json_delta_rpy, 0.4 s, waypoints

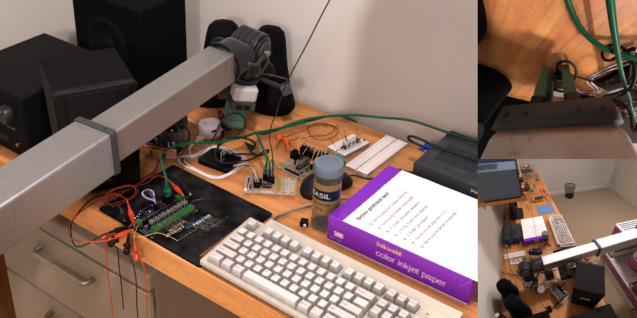R 57 -1207 783, 14 11 -98, -79 61 -5, 19. Camera -924 -2 1661, 53 -66 -53, -78 -63 1

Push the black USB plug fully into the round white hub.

{"arm": {"position": {"x": 0.5, "y": 0.1, "z": 32.2}}}
